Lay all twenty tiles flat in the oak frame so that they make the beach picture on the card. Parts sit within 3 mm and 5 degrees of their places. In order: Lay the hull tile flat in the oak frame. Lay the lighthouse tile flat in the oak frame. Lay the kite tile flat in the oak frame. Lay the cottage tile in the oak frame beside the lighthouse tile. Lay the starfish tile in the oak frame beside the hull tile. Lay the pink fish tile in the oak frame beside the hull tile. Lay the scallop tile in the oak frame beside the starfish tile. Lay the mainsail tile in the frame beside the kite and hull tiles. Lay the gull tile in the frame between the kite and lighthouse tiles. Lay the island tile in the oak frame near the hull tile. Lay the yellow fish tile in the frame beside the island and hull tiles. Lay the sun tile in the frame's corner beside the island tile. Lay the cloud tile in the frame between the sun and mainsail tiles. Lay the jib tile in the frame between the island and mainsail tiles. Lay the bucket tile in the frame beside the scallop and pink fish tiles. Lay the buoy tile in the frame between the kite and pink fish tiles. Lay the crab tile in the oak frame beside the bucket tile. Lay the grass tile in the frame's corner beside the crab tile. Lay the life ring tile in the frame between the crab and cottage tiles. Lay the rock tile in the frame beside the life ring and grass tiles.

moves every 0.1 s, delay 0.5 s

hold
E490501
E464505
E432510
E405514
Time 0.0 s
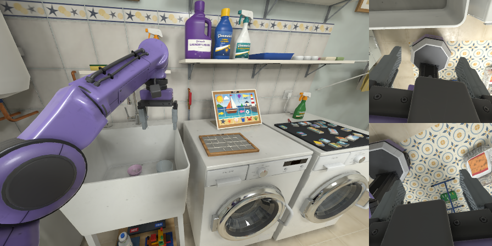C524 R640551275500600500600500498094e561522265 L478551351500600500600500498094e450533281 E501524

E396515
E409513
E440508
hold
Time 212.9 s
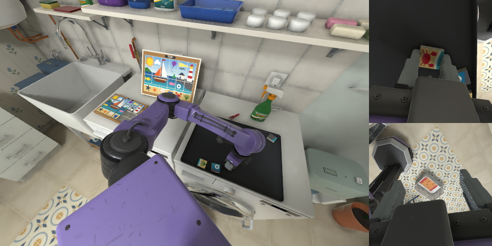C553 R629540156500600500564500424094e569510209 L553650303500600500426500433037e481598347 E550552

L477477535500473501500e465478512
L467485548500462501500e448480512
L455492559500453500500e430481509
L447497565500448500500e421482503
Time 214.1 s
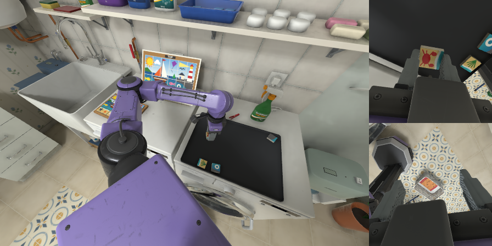C553 R629540156500600500564500424094e569510209 L529633332501600500499500400037e447582351 E550552

L414499539500446500500e450478447
L413500535500446501500e457477447
L411500530500446501500
L409501526500446501500
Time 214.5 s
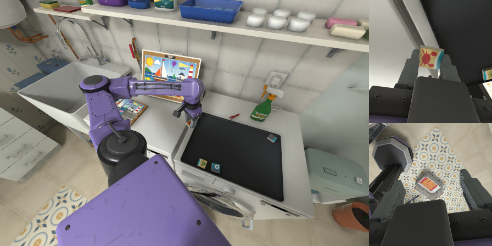C553 R629540156500600500564500424094e569510209 L503634352500600500562500421037e423574341 E550552

L408503522500446501500
L407507517501446501500
L406512512501446501500
L406515507501447501500
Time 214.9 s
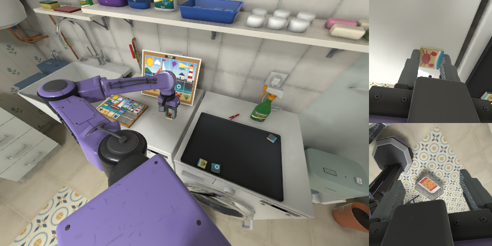C553 R629540156500600500564500424094e569510209 L476634364500600500595500469037e406568325 E550552

L408518502500448500500
L413518498500450500500
L425516495500456500500e495496477
L439513494500464501500e496499482
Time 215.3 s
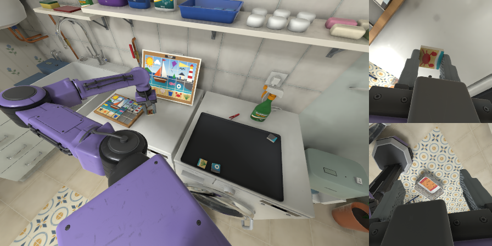C553 R629540156500600500564500424094e569510209 L451635371500600500598500520037e397562309 E550552

L459509494500475501500e498499489
L475506496500485501500
hold
hold
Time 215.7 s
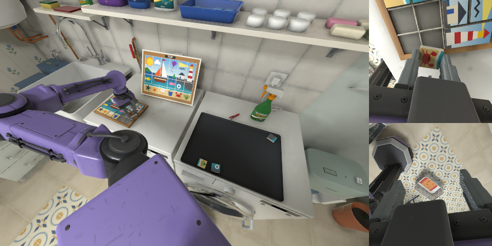C553 R629540156500600500564500424094e569510209 L419641372500600500567500575037e394559298 E550552

hold
hold
L500503500
L501506500
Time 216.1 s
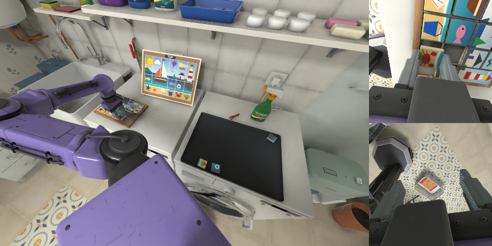C553 R629540156500600500564500424094e569510209 L406644370500600500544500590037e393558293 E550552

L501509500
L501510501
L500508501
L500506500
L500504500
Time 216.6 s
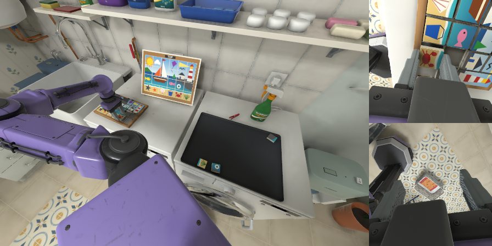C553 R629540156500600500564500424094e569510209 L405644370500600500543501590037e393558293 E550552

hold
L500501500
L500501500500500500510
L500500500500500500507
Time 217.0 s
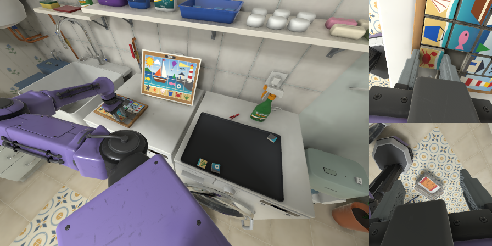C553 R629540156500600500564500424094e569510209 L406647370500600499543501590037e393559294 E550552

hold
hold
hold
hold
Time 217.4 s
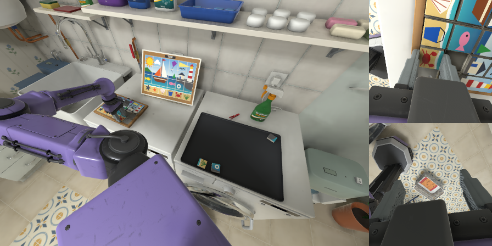C553 R629540156500600500564500424094e569510209 L406648370500600500543501590039e393559295 E550552

L500492499
L501484499
L504474498500502500500
L511469496500504499500e500492490
L526469492499509498500e500492490
L541472486498514497504e500494491
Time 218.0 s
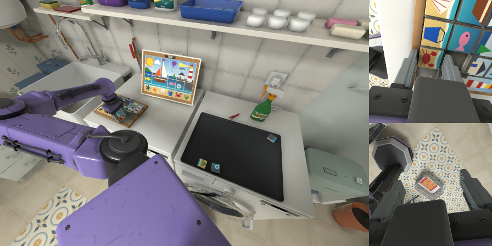C553 R629540156500600500564500424094e569510209 L406648370500600500543501590044e393559295 E550552

L559480480497521495500
L573487475495526494500
L582493471494530494500
L587497469494531494500
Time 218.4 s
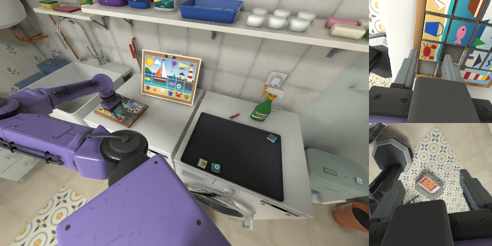C553 R629540156500600500564500424094e569510209 L407642370500600500544500590044e394557293 E550552

L589499467493532494500e505505530
L590500467493532495500e508511541
L589500466492533495500
L588500464492533496500
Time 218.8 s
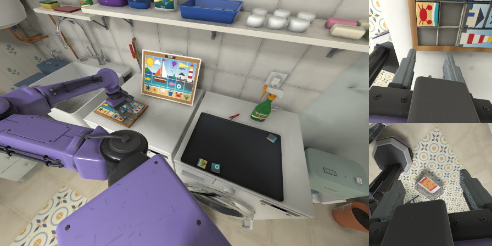C553 R629540156500600500564500424094e569510209 L422634365504600497560500580048e394555291 E550552

L586501461493532497500
L585502458494532498500
L582504454495532498500
L579507450495532499500
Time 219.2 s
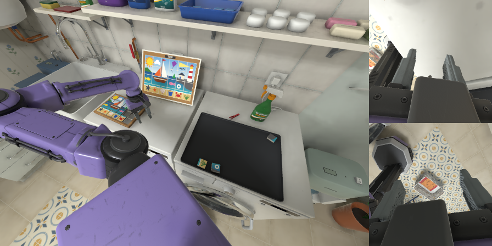C553 R629540156500600500564500424094e569510209 L449633355507599489583501555048e395556299 E550552

L574511444497531499500
L569514439499529499500
L562517435501528499500
L554517434502526498500e576546536
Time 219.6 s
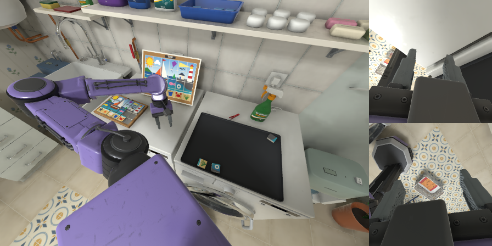C553 R629540156500600500564500424094e569510209 L473634346505598480596501527048e402561318 E550552

L543516440503522498500e569538526
L533513450503517498500e558532516
L521509465503511498500
L512505479
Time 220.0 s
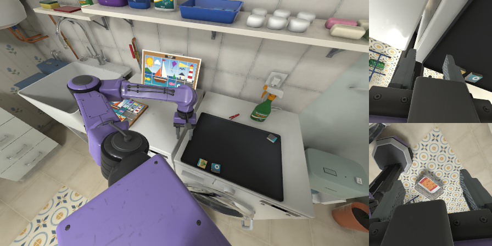C553 R629540156500600500564500424094e569510209 L498636330497597475600501493048e420573339 E550552

L505502489
L502501495500501499500
hold
hold
